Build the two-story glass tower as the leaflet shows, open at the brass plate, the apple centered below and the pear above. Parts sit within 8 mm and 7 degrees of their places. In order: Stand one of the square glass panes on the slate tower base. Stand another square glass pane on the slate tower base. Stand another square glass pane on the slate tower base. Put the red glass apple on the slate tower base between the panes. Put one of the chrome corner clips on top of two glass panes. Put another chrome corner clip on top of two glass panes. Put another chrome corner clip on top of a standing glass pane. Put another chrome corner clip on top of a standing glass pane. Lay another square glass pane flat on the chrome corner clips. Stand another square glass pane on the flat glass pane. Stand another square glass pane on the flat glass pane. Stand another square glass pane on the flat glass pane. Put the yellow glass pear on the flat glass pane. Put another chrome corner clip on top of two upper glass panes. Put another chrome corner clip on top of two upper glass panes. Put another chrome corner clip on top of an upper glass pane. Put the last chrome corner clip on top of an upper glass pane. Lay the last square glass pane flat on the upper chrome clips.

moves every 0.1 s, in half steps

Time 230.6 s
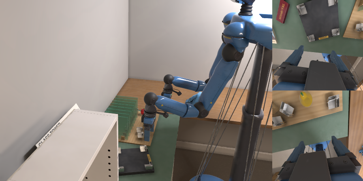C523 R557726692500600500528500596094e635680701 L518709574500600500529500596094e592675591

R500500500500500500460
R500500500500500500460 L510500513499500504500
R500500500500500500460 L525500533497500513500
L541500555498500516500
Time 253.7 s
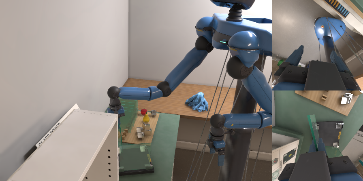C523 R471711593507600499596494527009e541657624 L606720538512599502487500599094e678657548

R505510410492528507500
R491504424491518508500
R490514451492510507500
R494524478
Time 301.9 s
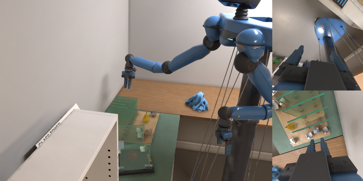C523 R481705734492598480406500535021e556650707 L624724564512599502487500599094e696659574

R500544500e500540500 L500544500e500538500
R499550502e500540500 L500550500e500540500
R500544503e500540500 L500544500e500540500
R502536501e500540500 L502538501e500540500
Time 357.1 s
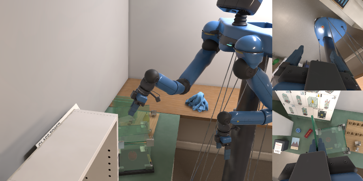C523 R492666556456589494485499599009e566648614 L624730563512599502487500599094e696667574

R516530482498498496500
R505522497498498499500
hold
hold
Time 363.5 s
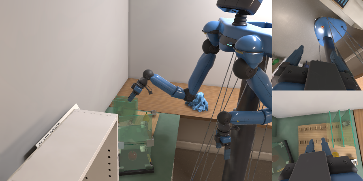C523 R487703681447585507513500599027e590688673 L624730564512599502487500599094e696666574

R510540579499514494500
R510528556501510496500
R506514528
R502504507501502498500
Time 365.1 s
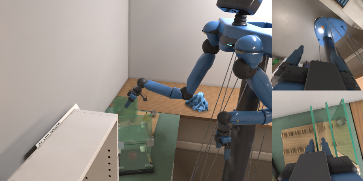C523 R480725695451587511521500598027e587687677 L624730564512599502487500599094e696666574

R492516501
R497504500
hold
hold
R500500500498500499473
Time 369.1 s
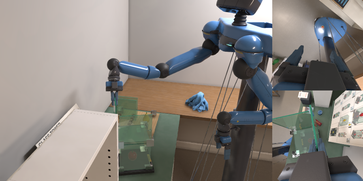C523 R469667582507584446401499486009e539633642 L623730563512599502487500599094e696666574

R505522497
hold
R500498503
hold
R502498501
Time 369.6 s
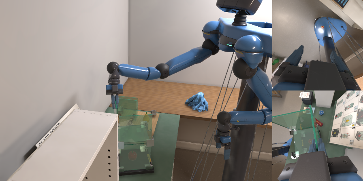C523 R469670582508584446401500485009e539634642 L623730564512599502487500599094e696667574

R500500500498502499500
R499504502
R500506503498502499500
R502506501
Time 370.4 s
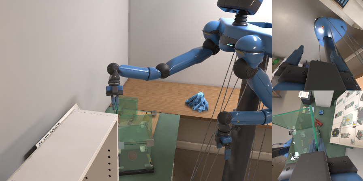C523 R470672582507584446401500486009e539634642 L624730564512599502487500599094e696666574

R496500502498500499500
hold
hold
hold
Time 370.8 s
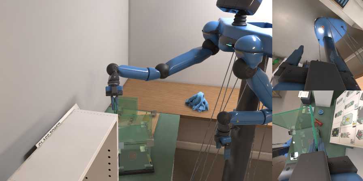C523 R469673582508583445401500486009e539634642 L623730564512599502487500599094e696667574

hold
hold
R507486498
R507480498
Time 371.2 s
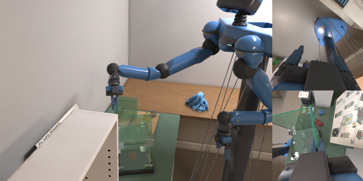C523 R469671582508583445401500486009e539634642 L624730564512599502487500599094e696667574

R503484500
hold
R500496500
hold
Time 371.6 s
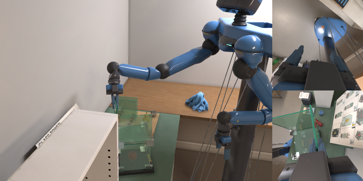C523 R470670582508583445401500486009e539634642 L623730564512599502487500599094e696667574

hold
R502498501500498500500
R502502501
R500506500
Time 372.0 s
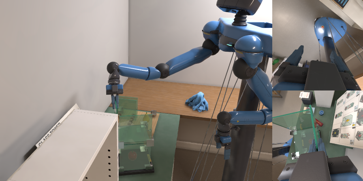C523 R470670582508584446401500485009e539634641 L624730564512599502487500599094e696667574

R500508500
R502508501
R502508501
R502512501
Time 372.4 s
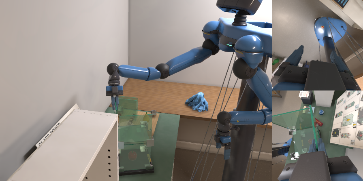C523 R470672581508584446401500485009e539634641 L624730564512599502487500599094e696666574

R501514506
R498516509
R498520506
R497500500498500499500
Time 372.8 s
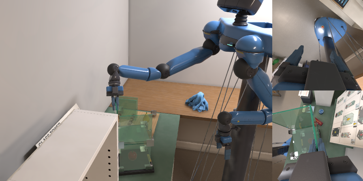C523 R470674582508584446401499485009e539635642 L624730563512599502487500599094e696667574

hold
hold
hold
hold
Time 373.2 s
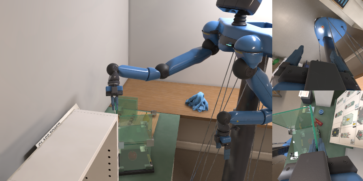C523 R469672582508584446401500485009e539634642 L623730564512599502487500599094e696667574

hold
R499490502
R499482502498500499500
R500484500
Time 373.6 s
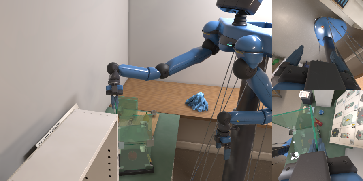C523 R469671582508584446401500485009e539634642 L623730564512599502487500599094e696667574

hold
hold
hold
hold
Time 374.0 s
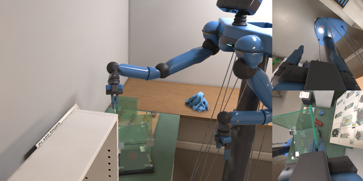C523 R469670582508584446401500485009e538633642 L624730564512599502487500599094e696667574

R502496501
hold
hold
hold
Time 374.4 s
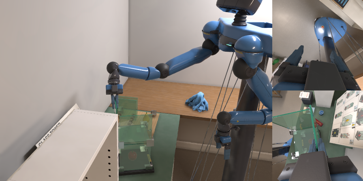C523 R469670582508584446401500485009e539634642 L623730564512599502487500599094e696667574

R501498498498500499500
R501502498
R500504500
R500508500
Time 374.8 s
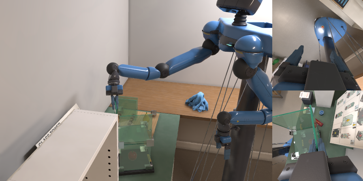C523 R469671582509583445401500485009e538633642 L623730564512599502487500599094e696667574

R502508501
R502508501
R502508501498500499500
R502506504
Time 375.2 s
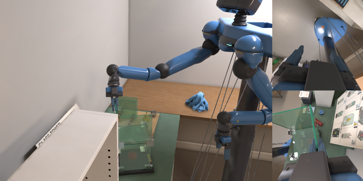C523 R469674582509583445401500485009e539634642 L623730564512599502487500599094e696667574

R501502508
R502504504
R503506500501500498500
R504508495503500500500
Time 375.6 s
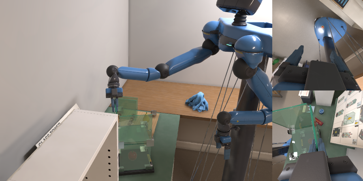C523 R469676582509584446401501485009e539634642 L623730564512599502487500599094e696667574

R502506494504500501500
R503504492504500501500
R503502492504500501500
R503504492504500501500
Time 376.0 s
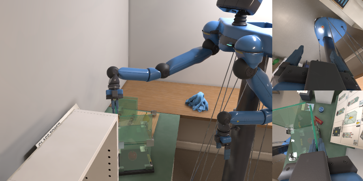C523 R469677580508586450401500485009e539633640 L624730564512599502487500599094e696666574

R502504494503500500500
hold
hold
R503498500498500499518
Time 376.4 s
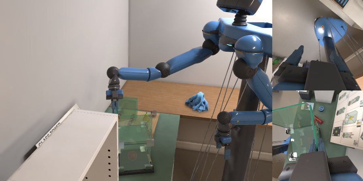C523 R470678580508587451401500485009e539631639 L624730564512599502487500599094e696666574

hold
hold
hold
hold
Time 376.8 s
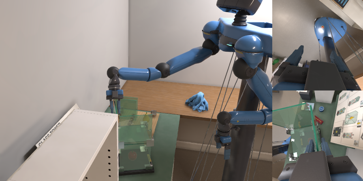C523 R470677580508587451401501485027e539632639 L624730564512599502487500599094e696667574

hold
hold
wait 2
R500500500
hold
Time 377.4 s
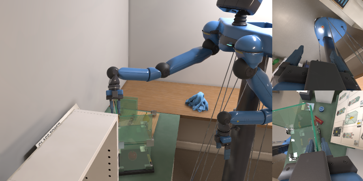C523 R470678580508586450401501485027e539632639 L624730564512599502487500599094e696667574

R500500500
hold
hold
R497476513
R495452526502500501500
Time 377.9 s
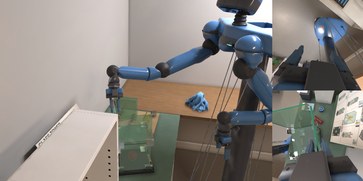C523 R469674582508587450401501485027e539632640 L624730563512599502487500599094e696667574

R493438538
R493434545499500502500
R490442555495502506500
R488462564493504509500
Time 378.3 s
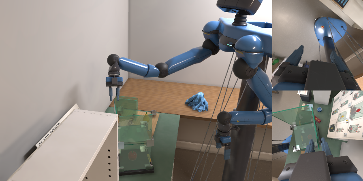C523 R467661593504586449401496486027e537634645 L624730564512599502487500599094e696667574

R489486575490510513500
R495510585489516517500
R507534589492526519500
R518548590495538516500
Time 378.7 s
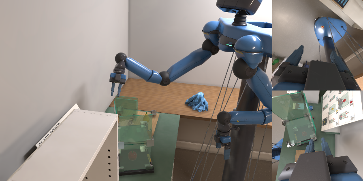C523 R468665612484582445402483503027e544652656 L623730564512599502487500599094e696667575

R529552586495544513500
R535550586496546512500
R539548586495550509500
R541546588494552508500
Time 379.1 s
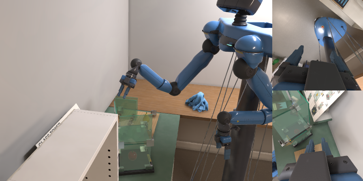C523 R476676631457577453412475540027e563674665 L624730564512599502487500599094e696667575

R542542589492552507500
R542540592491554505500
R541538593489556504500
R540536595488556503500
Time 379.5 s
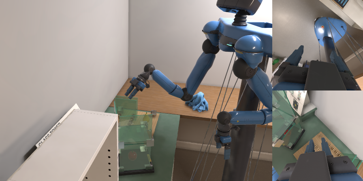C523 R486684652438572469437477574027e585686671 L624730564512599502487500599094e696667574

R539538596486554502500
R536540597486554502500
R530544597487552500500
R528548598487550500500
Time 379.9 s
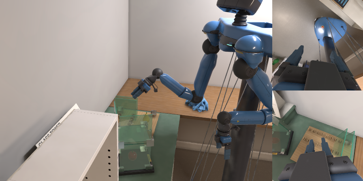C523 R494694674428569489472486595027e604691673 L624730564512599502487500599094e696667574

R526552597487550500500
R526558594488548499500
R525562588488544499500
R523562581488540499500
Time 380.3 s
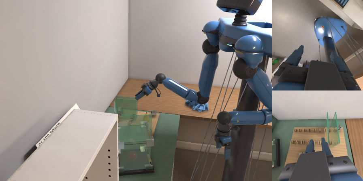C523 R500706694428569508507496600027e615692673 L624730564512599502487500599094e696667574

R518552565491532498500
R514540547494522498500
R507522523497512498500
hold
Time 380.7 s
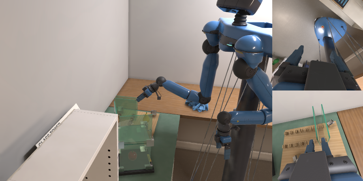C523 R502714702431570515522500598027e617693672 L624730564512599502487500599094e696667574

hold
hold
hold
hold
R486512502
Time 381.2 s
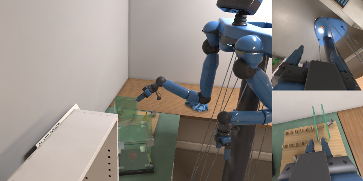C523 R502714702431571515521500598027e617693672 L624730564512599502487500599094e696667574

R472526506
R467532507
R468532505
R469530507
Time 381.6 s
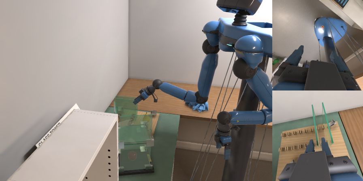C523 R495720703431571515521500598027e612692674 L624730564512599502487500599094e696667574

R472528506
R475526506
R476524504
R486512502
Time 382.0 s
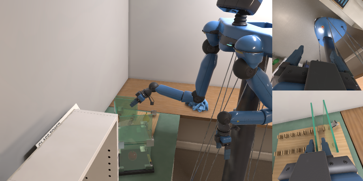C523 R489726705431571515521500598027e607692675 L624730564512599502487500599094e696666574

hold
R502500501
hold
R500500500500500500473
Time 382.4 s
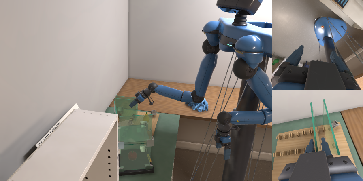C523 R489727705431571515521500598027e607692675 L624730564512599502487500599094e696667574

hold
R500498500
hold
hold
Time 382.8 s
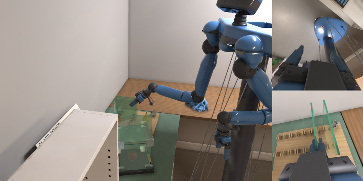C523 R489727705431571515521500598009e607692675 L624730564512599502487500599094e696667574

hold
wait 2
R500474500
R501448498
R499428492
